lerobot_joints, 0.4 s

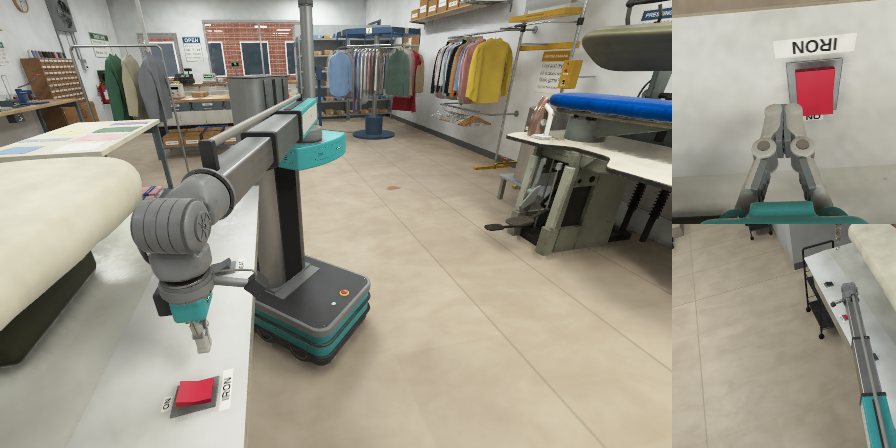R joints 61 271 258 0 -90 -103, 539 -883 944, 0 0 -100, 67 -74 0, 0. Torso joints 639. Camera 901 -1070 1314, -49 75 -44, 84 54 -2
{"j1.pos": 61.0, "j2.pos": 271.3, "j3.pos": 257.9, "j4.pos": 0.0, "j5.pos": -90.0, "j6.pos": -103.5, "grip.pos": 0, "t1.pos": 638.9}

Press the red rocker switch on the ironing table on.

{"j1.pos": 62.4, "j2.pos": 287.6, "j3.pos": 274.5, "j4.pos": 0.0, "j5.pos": -90.0, "j6.pos": -106.8, "grip.pos": 0, "t1.pos": 638.9}
